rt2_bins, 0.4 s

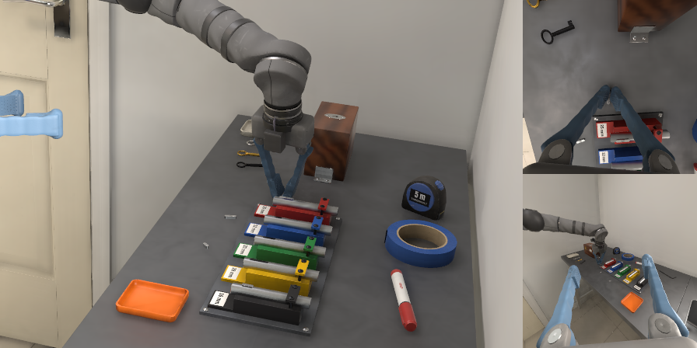R 440 -170 264, 68 73 -7, 73 -67 16, 124. L 701 237 14, 5 22 -97, 98 -20 1, 3. Camera 886 -983 620, -17 89 -42, 97 22 8

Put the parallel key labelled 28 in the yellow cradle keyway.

0 128 128 128 128 128 128 0 128 126 142 129 128 124 254
